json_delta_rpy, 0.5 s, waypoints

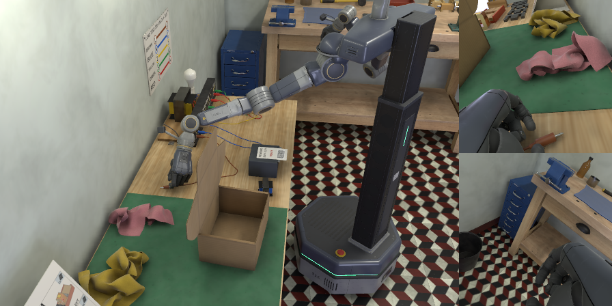R 451 -299 194, 13 17 -98, 78 -62 -1, 9, tips 18 30 107, 18 64 108, 6 43 74, -10 40 66, -22 40 59. L 340 824 17, 24 34 -91, 82 -57 0, 9, tips 17 -30 106, 18 -65 108, 7 -44 74, -10 -40 66, -21 -39 60. Base. Camera -757 1614 1089, 58 -58 -57, -72 -70 -1

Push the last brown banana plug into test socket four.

{"right": {"position": {"x": 0.0, "y": -0.1, "z": 0.0}, "rotation": {"roll": 0.1, "pitch": 0.0, "yaw": 0.0}, "grip": 0.10, "thumb": {"thumb_x": -0.1, "thumb_y": 0.0, "thumb_z": 0.0}, "index": {"index_x": -0.3, "index_y": 0.0, "index_z": -0.2}, "middle": {"middle_x": 0.0, "middle_y": 0.1, "middle_z": -0.3}, "ring": {"ring_x": 0.0, "ring_y": -0.1, "ring_z": 0.0}, "little": {"little_x": 0.5, "little_y": 0.2, "little_z": -0.4}}, "left": {"position": {"x": 0.3, "y": 3.8, "z": -11.4}, "rotation": {"roll": 0.3, "pitch": -0.3, "yaw": -0.5}, "thumb": {"thumb_x": -0.3, "thumb_y": -0.3, "thumb_z": -0.2}, "index": {"index_x": -0.6, "index_y": 0.1, "index_z": -0.1}, "middle": {"middle_x": 0.0, "middle_y": -0.1, "middle_z": 0.2}, "ring": {"ring_x": 0.0, "ring_y": 0.0, "ring_z": 0.1}, "little": {"little_x": -0.2, "little_y": -0.1, "little_z": -0.3}}, "base": {"forward": 0.2, "left": 0.1, "turn_left": 0.0}}
